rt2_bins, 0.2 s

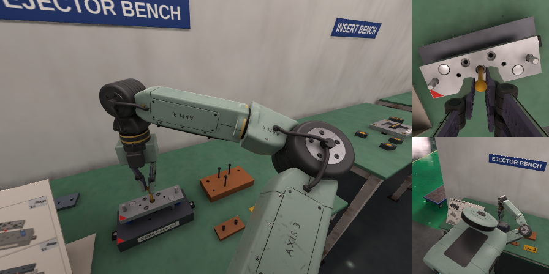R 591 47 163, 0 0 -100, -9 -100 0, 12. Base. Camera 243 -25 495, 84 -24 -49, -27 -96 0

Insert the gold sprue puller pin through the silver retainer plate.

0 128 128 113 128 128 128 236 128 128 128
